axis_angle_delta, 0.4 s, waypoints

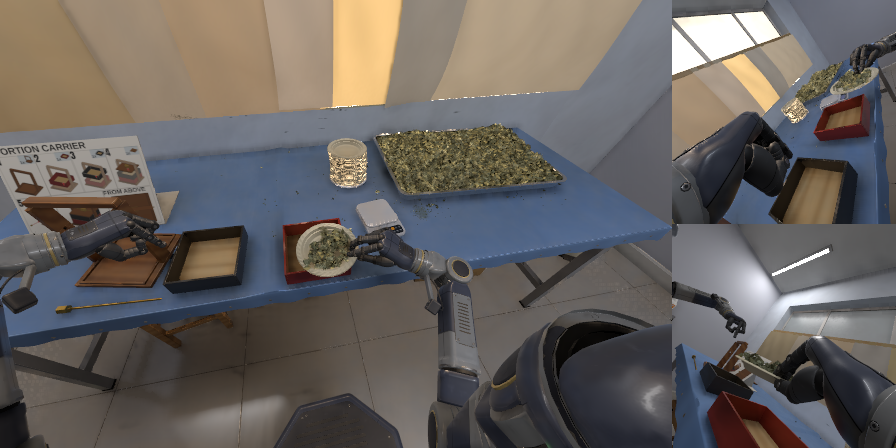R 438 -132 911, 42 81 -41, 19 36 91, 0, tips 16 40 124, 24 51 126, 7 52 125, -10 43 56, -22 42 51. L 504 292 976, 30 -43 -85, -48 70 -53, 0, tips 21 -44 80, 17 -47 124, 6 -43 75, -10 -40 66, -22 -38 60. Base. Head -12 47. Camera 111 -17 1382, 67 -14 -73, -21 -98 0

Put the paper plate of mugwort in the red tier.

right position: 2.7 1.4 -0.5; rotation: 0.11 0.29 -0.95 7.9; thumb: 0.1 1.6 -0.6; index: -0.3 -1.0 -0.4; middle: -0.1 -0.6 -0.3; ring: 0.0 0.0 0.0; little: 0.1 0.0 0.0
left position: -0.1 0.1 0.0; rotation: -0.85 -0.51 0.14 0.1; thumb: 0.0 0.0 0.0; index: 0.0 -0.1 0.1; middle: 0.0 0.0 0.0; ring: 0.0 0.0 0.0; little: 0.0 0.0 0.0
